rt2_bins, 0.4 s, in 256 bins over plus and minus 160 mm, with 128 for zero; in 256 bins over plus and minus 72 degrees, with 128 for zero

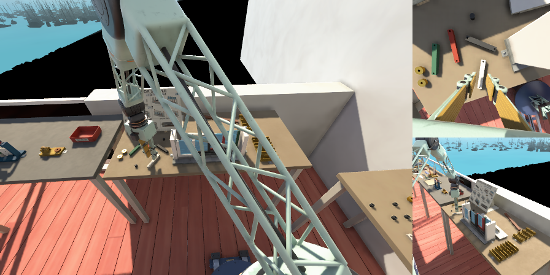R 683 490 68, -1 -1 -100, -46 -89 1, 32. Base. Camera 62 205 782, 72 -5 -69, -7 -100 0

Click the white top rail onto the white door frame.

0 128 128 118 128 128 129 209 128 128 128
